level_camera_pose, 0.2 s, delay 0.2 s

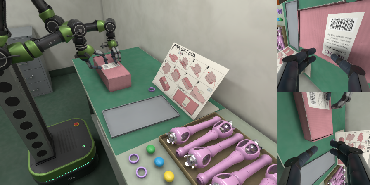R -212 426 873, 58 74 33, 68 -67 31, 31, tips 0 -25 146, 12 24 147, -12 24 147. L -154 500 1079, 27 82 -50, -40 57 72, 38, tips 0 27 145, 12 -28 147, -12 -28 147. Base. Camera 628, 0 58 81, 100 0 0
R447606468558574533568433531031t500500500i500500500m500500500 L461625520527582450460557572038t500500500i500500500m500500500 B500500500

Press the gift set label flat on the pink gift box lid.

R447606468558574533568433531032 L462625520528582450460557572046t500508502
